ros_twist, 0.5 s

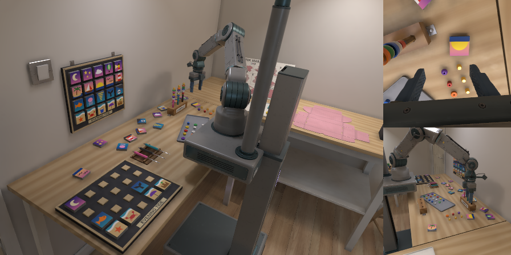R 476 -446 934, 0 0 -100, -24 -97 0, 70. Base. Camera -259 1006 1536, 40 -78 -48, -86 -50 9

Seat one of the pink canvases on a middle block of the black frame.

twist: {linear: {x: 0.001, y: -0.050, z: -0.161}, angular: {x: 0.01, y: 0.00, z: -0.09}}
gripper: {position: 0.070}
cmd_vel: {linear: {x: 0.000, y: 0.000}, angular: {z: 0.000}}
